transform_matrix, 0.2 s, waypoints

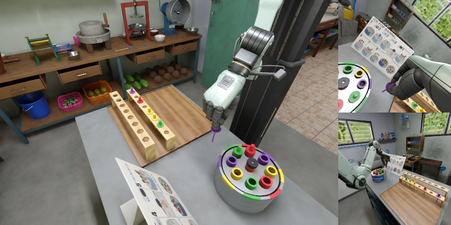R 524 298 255, 0 -1 -100, 97 22 0, 1, tips 20 41 149, 22 68 150, 8 54 76, -13 52 67. Camera 840 594 648, -32 -69 -65, -90 43 0
matrix: -0.224 0.975 0.001 0.524 0.975 0.224 -0.007 0.298 -0.007 0.000 -1.000 0.255; gripper: 0.001; thumb: 0.020 0.041 0.149; index: 0.022 0.068 0.150; middle: 0.008 0.054 0.076; ring: -0.013 0.052 0.067

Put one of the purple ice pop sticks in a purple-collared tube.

matrix: -0.232 0.973 -0.006 0.509 0.973 0.232 -0.003 0.346 -0.002 -0.007 -1.000 0.257; gripper: 0.000; thumb: 0.022 0.051 0.146; index: 0.024 0.058 0.148; middle: 0.008 0.053 0.076; ring: -0.013 0.051 0.068
